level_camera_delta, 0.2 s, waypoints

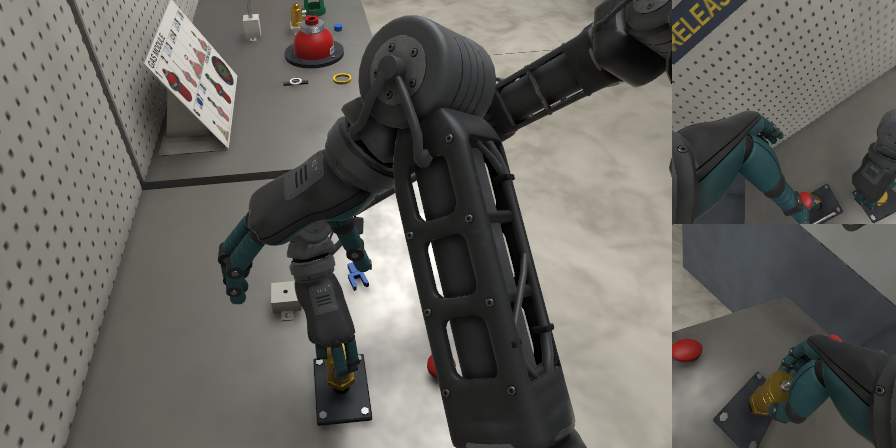R -29 691 441, -1 100 0, 28 0 -96, 42, tips 15 18 124, 25 75 125, 6 75 125, -10 43 56. L -50 370 331, 0 100 0, 100 0 8, 96, tips 15 12 123, 21 -106 124, 4 -106 125, -13 -107 122. Base. Camera 1669, -3 69 72, 100 5 0

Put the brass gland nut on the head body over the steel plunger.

R499499502500554500485t503520496i498490498m500491498r500500500 L500500500500500500500
